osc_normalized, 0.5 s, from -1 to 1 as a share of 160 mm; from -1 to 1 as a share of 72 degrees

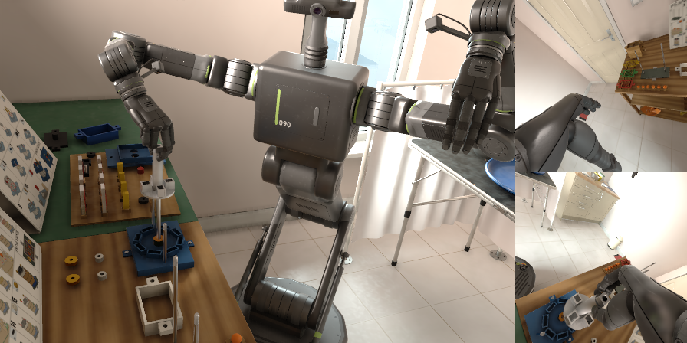R 459 -218 283, 0 2 -100, 24 97 2, 15, tips 15 31 124, 23 61 125, 5 61 125, -10 43 56, -22 42 51. L 420 396 477, 0 0 -100, -100 0 0, 96, tips 15 12 123, 21 -106 124, 4 -106 125, -13 -107 122, -28 -104 102. Base. Camera 1345 381 816, -82 -32 -47, -40 91 8

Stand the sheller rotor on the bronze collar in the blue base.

[0.004, -0.002, -0.046, -0.001, 0.007, -0.021, 0.99, 0.000, 0.000, 0.000, 0.000, 0.000, 0.000, 0.000, 0.000, 0.000, 0.000, 0.000, 0.000, 0.000, 0.000, 0.000, 0.000, 0.000, 0.000, 0.000, 0.000, 0.000, -1.00, 0.000, 0.000, 0.000, 0.000, 0.000, 0.000, 0.000, 0.000, 0.000, 0.000, 0.000, 0.000, 0.000, 0.000, 0.000, 0.000, 0.000, 0.000]
